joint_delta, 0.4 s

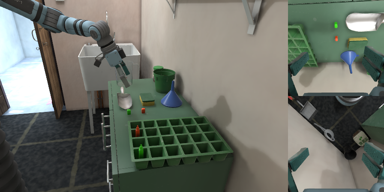R joints 70 0 45 0 -115 0, 553 -211 326, 0 0 -100, 0 100 0, 120. L joints -1 60 87 43 -68 44, 371 569 173, 31 29 -91, -68 73 0, 120. Torso joints 487. Camera 854 -14 472, -50 75 -44, 83 56 1

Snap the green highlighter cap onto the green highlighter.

R504500496500500500500 L501503500503498499500 T477
